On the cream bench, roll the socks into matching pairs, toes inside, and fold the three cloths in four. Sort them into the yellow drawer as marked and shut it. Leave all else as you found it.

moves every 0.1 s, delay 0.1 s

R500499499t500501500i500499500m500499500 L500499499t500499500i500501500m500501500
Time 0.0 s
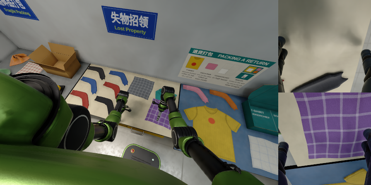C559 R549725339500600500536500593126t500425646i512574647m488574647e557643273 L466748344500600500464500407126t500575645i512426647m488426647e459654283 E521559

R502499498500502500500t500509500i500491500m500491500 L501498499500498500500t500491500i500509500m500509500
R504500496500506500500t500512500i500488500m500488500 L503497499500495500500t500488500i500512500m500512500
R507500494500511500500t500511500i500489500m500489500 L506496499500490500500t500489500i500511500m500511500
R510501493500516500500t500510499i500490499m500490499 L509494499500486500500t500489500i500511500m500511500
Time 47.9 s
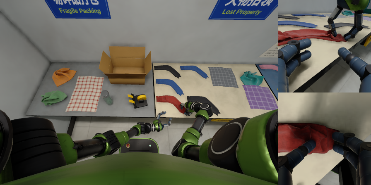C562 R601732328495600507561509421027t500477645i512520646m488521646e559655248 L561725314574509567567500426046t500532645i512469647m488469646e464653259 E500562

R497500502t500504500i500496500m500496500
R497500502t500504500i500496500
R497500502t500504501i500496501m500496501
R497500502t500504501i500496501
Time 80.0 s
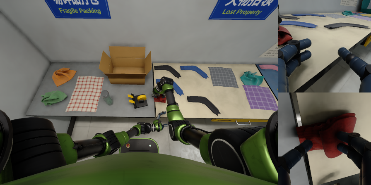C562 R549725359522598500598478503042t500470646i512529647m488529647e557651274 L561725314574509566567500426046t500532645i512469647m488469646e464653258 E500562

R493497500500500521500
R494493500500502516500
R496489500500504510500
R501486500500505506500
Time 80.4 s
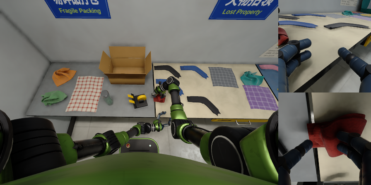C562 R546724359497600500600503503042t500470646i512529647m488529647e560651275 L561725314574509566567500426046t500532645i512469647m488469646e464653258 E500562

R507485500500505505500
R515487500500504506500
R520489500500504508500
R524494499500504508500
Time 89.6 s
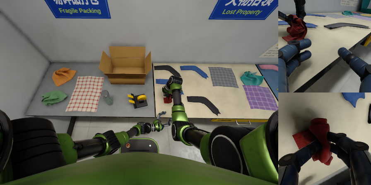C562 R572721357541591495590459489005t500489646i512510648m488512648e560652273 L561725314574509567567500426046t500532645i512469647m488469646e464653258 E500562

R485500500499497483500
R485501500499498484500
R485503500499498484500
R486504500499497484500
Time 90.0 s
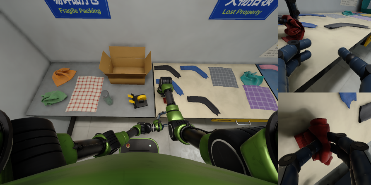C562 R567721358559581495580441493005t500489646i512510649m488512648e556651274 L561725314574509567567500426046t500532645i512469647m488469646e464653258 E500562

R487505499499497484500
R488507499499497484500
R488507499500498485500
R490507499500498488500
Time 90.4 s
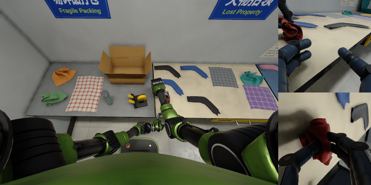C562 R563723358574567496567426496004t500490646i512510649m488512648e551650278 L561725314574509567567500426046t500532645i512469647m488469646e464653258 E500562

R493506499500498491500
hold
hold
hold
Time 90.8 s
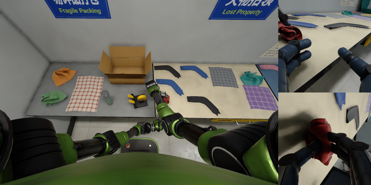C562 R561725358582558497558418498004t500490646i512510649m488512648e548648281 L561725314574509567567500426046t500532645i512469647m488469646e464653258 E500562

hold
hold
hold
R500500499
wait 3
R500500498500500507500i500490496
R500500498500501514500t500502498i500497497m500497497
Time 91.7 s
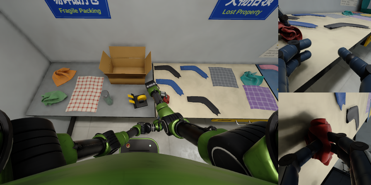C562 R561725358582558497558418498004t500490646i512510649m488512648e548648281 L561725314574509567567500426046t500532645i512469647m488469646e464653258 E500562

R499500498501500520500t500489499i500511498m500509498
R497500498501500522500t500480500i500519498m500517498
R496499499501500522500t500479500i500520499m500518499
R495499499501500522500t500486500
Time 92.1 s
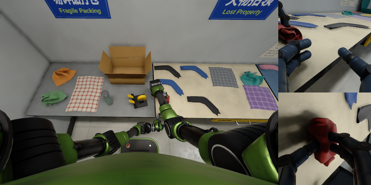C562 R560726357568573497573432498020t500481645i512517647m488518647e552650277 L561725314574509566567500425046t500532645i512469647m488469646e464653258 E500562

R494498500501500522500t500495500i500506500m500506500
R493499499501500522500
R493498500501500522500
R494499499500500522500
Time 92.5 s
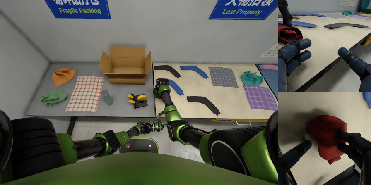C562 R558726358546589498589454497046t500468646i512531647m488531646e555651274 L561725314574509566567500425046t500532645i512469647m488469646e464653258 E500562

R495498499500500522500
R495498499501500522500
R496497499501500522500
R496496499501501521500
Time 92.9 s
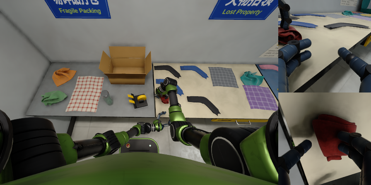C562 R555726358521598499598479497045t500468646i512531647m488531646e559652273 L561725314574509566567500426046t500532645i512469647m488469646e464653258 E500562

R496492500501502515500
R496488500500504508500
R498482501500508503500
R502478502500512501500
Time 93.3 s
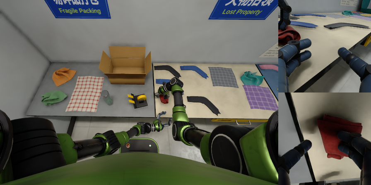C562 R553724358501600500600499494045t500468646i512531647m488531646e561652272 L561725314574509566567500426046t500532645i512469647m488469646e464653258 E500562

R506474503500514500500
R509472503500514500500
R511474503500514500500
R512477502500513500500
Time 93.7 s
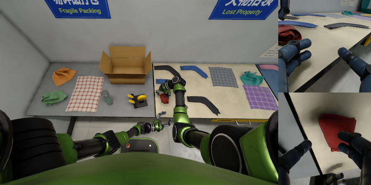C562 R555715359500600500598500479045t500468646i512531647m488531646e561652270 L561725314574509566567500426046t500532645i512469647m488469646e464653258 E500562

R508485501500509500500
R504492500
hold
hold
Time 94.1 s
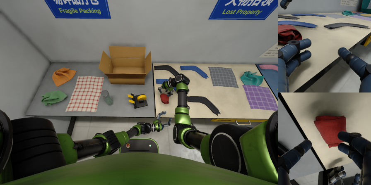C562 R558710360500600500595500468045t500468646i512531647m488531646e561653269 L561725314574509566567500426046t500532645i512469647m488469646e464653258 E500562

hold
hold
hold
R499499500
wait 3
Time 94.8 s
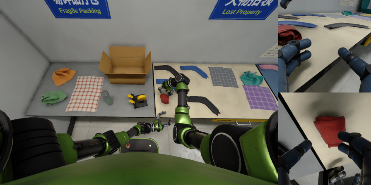C562 R558709360500600500595500468045t500468646i512531647m488531646e561653269 L561725314574509567567500426046t500532645i512469647m488469646e464653258 E500562

R500498499500501500500t500505500i500496500m500496500 L497498501501502502500t500496500i500504500m500504500
R501497498500502499500t500511500i500489500m500489500 L494495503502504506500t500489500i500511500m500511500
R502495498501503499500t500504499i500497500m500497500 L490492506505507510500t500497500i500503500m500502500
R502494498501504499500t500503500i500498500m500498500 L487489508507509514500t500498500i500502500m500502500
R502493498501505500500t500501500i500499500m500499500 L485488510508510516500t500499500i500501500m500501500
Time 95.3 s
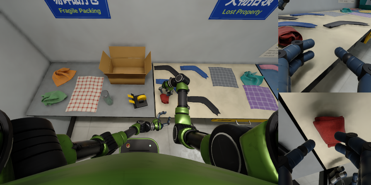C562 R559709360500600500594500466031t500476646i512524647m488524647e561653268 L560724315576512563563506423033t500525645i512475647m488475647e459654256 E500562

R502493498501505500500t500505499i500496499m500496499 L484487511508510517500t500494499i500505499m500505499
R503493498500505500500t500503500i500496500m500497500 L484488511508510517500t500497500i500503500m500503500
R503493498501504499500i500499500m500499500 L484488511508510517500t500499500i500501500m500501500
R503493498501504499500t500504499i500497499m500497499 L485488511508510517500t500496499i500503499m500503499
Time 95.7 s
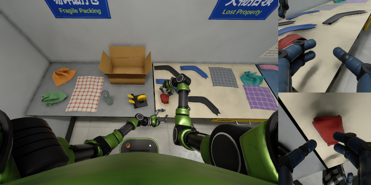C562 R560707360501600501592500460027t500478645i512522646m488523646e562653267 L555720319581521555550525417028t500523645i512477646m488477646e452655251 E500562

R503493498501504499500t500501500i500499500m500499500 L485488511508510517500t500498500i500503500m500503500
R503492498501505500500t500503499i500497499m500497499 L485488510508510518500i500502500m500502500
R503493498500505500500t500499501i500499501m500499501 L485488511508510518500t500495498i500504499m500504499
R503493498500505500500t500501500i500499500m500499500 L486488511508510517500t500499500i500501500m500500501
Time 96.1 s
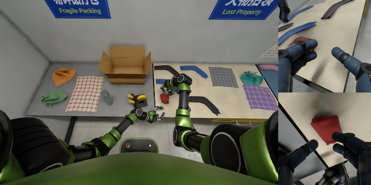C562 R561704359501600502590499456024t500480645i512521646m488521646e561653265 L550716322582533547532542415024t500521645i512480646m488479646e449655249 E500562

R503493498500504499500t500498501m500499501 L486488511508510517500t500496499i500503499m500503499
R504493498501504499500 L486488511508510517500t500501501i500500501m500499501
R504493498501504499500 L485487511508510517500t500502501i500499501
R503493498501505500500 L485487510508510517500
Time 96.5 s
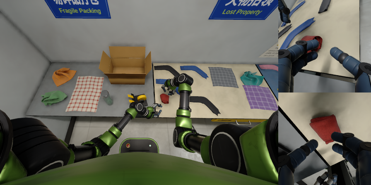C562 R562702359502600502587499451023t500479645i512520646m488520647e561654264 L545712326579546541511555417019t500518644i512482646m488481646e450655250 E500562

R503493498501505500500 L486487510508510517500
R503493498501505499500 L486488510507510517500
R503493498501504499500 L486488510507510517500
R503493498500504499500 L486488510508510517500
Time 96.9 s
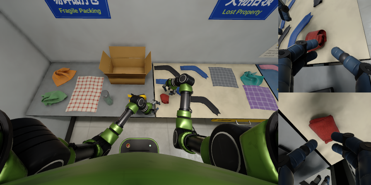C562 R564700359503600503584499446024t500479646i512520646m488520647e561654263 L540708330573558536489563423023t500520645i512481647m488480647e452655253 E500562

R503492498500504500500 L486487511508510517500
R503492498501505500500 L486487510508509517500
R503493498501505500500 L487487510508509517500
R503493498501505499500 L487487510508510517500
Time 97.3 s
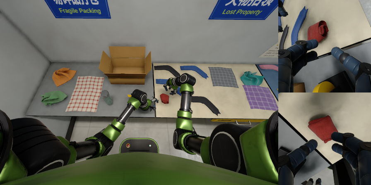C562 R565697358503600503581499441024t500479646i512520646m488520647e561654262 L534705334564568534467565432023t500520645i512481647m488480647e454655256 E500562

R503493498500504499500 L487488510508510518500
R503493498500504499500 L486488510507510518500
R503493498501504499500 L486488509507510517500
R503493498501505500500 L486488509507510517500
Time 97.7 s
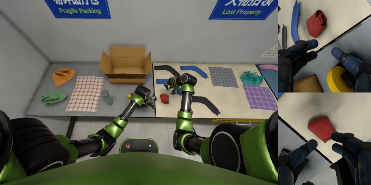C562 R566695358504600503578499437024t500479646i512520646m488520647e561654261 L529701338553578534446562443023t500520645i512481647m488480647e458654260 E500562

R502493498501505500500 L487488509508510517500
R503493498501505500500 L487488509508510517500
R503492498501504499500 L487488510508510517500
R503492498501504499500 L486488510508510517500
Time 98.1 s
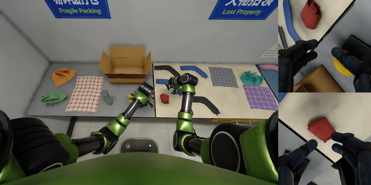C562 R567693357504600504574500432024t500479646i512520646m488520647e561654260 L524697341541584535427553457023t500520645i512481647m488480647e461653263 E500562

R503493498500504499500 L486488509508511517500
R503493498500505499500 L486488509508510517500
R503493498501505500500 L487488509508510517500
R502493498501505500500 L487489509508510517500
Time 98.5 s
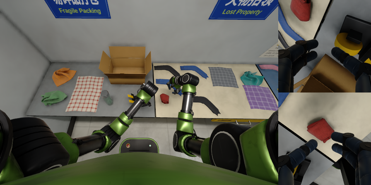C562 R569691357506600504570499429024t500479646i512520646m488520647e561654259 L519693345528588539413540472023t500520645i512481647m488480647e463652264 E500562

R503493498501504500500 L486489509508510517500
R503492498500504499500 L486489509508510517500
R503493498500504499500 L486489509508510517500
R502494498500504499500 L488490507507509514500
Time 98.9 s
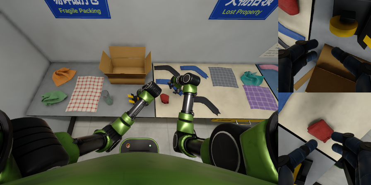C562 R570688357506600505566500425024t500479646i512520646m488520647e561655259 L514689349515588545404523487023t500520645i512481647m488480647e465652265 E500562

R501495498501503500500 L491492505505506511500
L494495502503504507500
R500498499
hold
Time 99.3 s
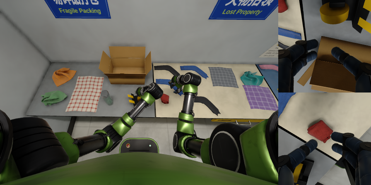C562 R571687356507600505563500422024t500479646i512520646m488520647e561655258 L511686352506587549400509496023t500520645i512481647m488480647e465652264 E500562

hold
hold
B501498500
B504492500
B509484500
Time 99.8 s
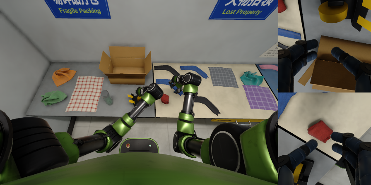C562 R571687357507600505563500422024t500479646i512520646m488520647e561655259 L511686352506586550400508497023t500520645i512481647m488480647e465652264 E500562

B515475500
B519467500
B523460500
B527454500
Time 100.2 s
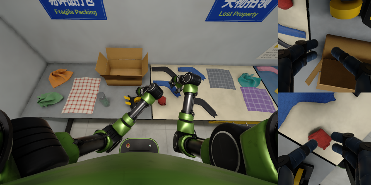C562 R572686357507600506563500422024t500479646i512520646m488520647e562655260 L512686352506586550400509497023t500520645i512481647m488480647e467652265 E500562

B530449500
B531445500
B533442500
B534441500
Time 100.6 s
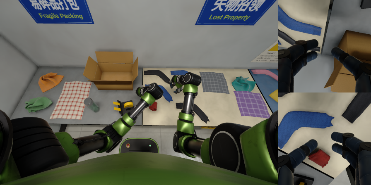C562 R571687357507600505563500422024t500479646i512520646m488520647e561655259 L511686352506586550400508497023t500520645i512481647m488480647e465652264 E500562

B534441500
B533442500
B532444500
B530448500
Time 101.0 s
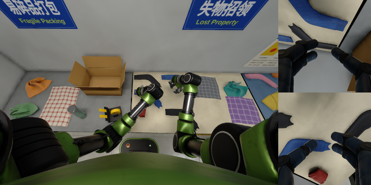C562 R571687357506600505563500422024t500479646i512520646m488520647e560655258 L511686352506587550400508497023t500520645i512481647m488480647e465652264 E500562

B527453500
B523459500
B519465500
B515473500
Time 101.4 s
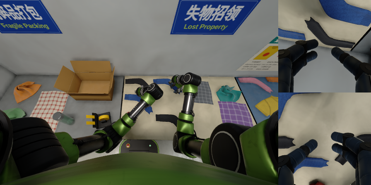C562 R570687356506600505563500422024t500479646i512520646m488520647e559655258 L510686351506587550400508497023t500520645i512481647m488480647e464652263 E500562

L498499498 B511482500
B506491500
R497498498500500499500
R497498498
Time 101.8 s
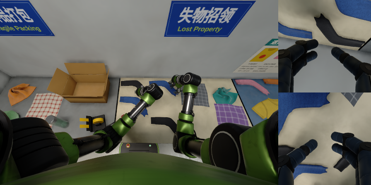C562 R570687356506600505563500422024t500479646i512520646m488520647e559655258 L510686351505587550400508497023t500520645i512481647m488480647e463652263 E500562

hold
hold
hold
hold
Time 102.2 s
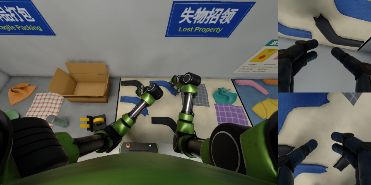C562 R571686357507600505563500422024t500479646i512520646m488520647e561655259 L511686352506586550400508497023t500520645i512481647m488480647e466652265 E500562

hold
hold
hold
hold
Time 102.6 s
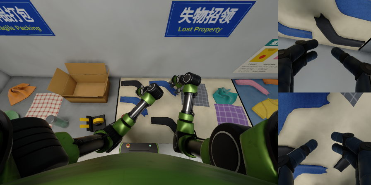C562 R571687356507600505563500422024t500479646i512520646m488520647e560655258 L511686352506587550400508497023t500520645i512481647m488480647e465652264 E500562

R499503499e500504501 L499503499e501504501
R500510500e500510501 L500510500e501510501
R500518500e500518501 L500518500e500518501
R499525499e500523500 L499525499e500523500
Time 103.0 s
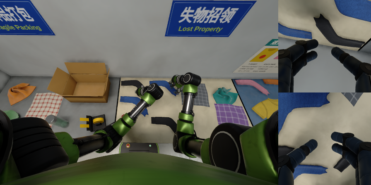C562 R571687357507600505563500422024t500479646i512520646m488520647e561655259 L511686352506586550400508497023t500520645i512481647m488480647e465652264 E500562

R499530499e500526499 L499530499e499526500
R499530498e500526499 L499531498e500526500
R499527499e500526500 L499528499e500526500
R499524499e500526501 L499525499e500526500
